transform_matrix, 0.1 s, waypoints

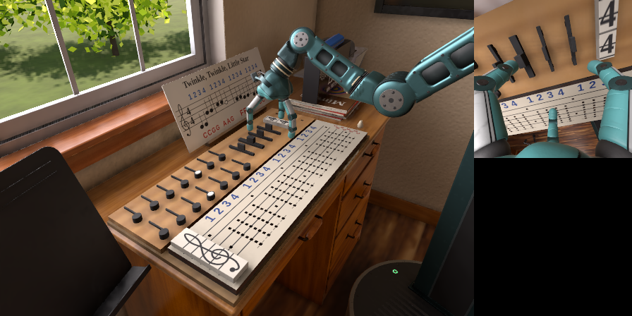R 297 -489 85, 0 0 -100, -89 47 0, 124, tips 0 -70 153, 61 35 152, -61 35 153. Base. Camera 873 187 528, -46 -71 -53, -83 56 -3
matrix: -0.465 -0.885 -0.001 0.297 -0.885 0.465 -0.005 -0.489 0.005 -0.002 -1.000 0.085; gripper: 0.124; thumb: 0.000 -0.070 0.153; index: 0.061 0.035 0.152; middle: -0.061 0.035 0.153
base: 0.000 0.000 0.000

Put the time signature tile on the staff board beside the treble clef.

matrix: -0.472 -0.881 -0.004 0.219 -0.881 0.472 -0.009 -0.556 0.010 -0.001 -1.000 0.083; thumb: 0.000 -0.070 0.152; index: 0.062 0.036 0.152; middle: -0.061 0.036 0.153
base: 0.000 0.000 0.001
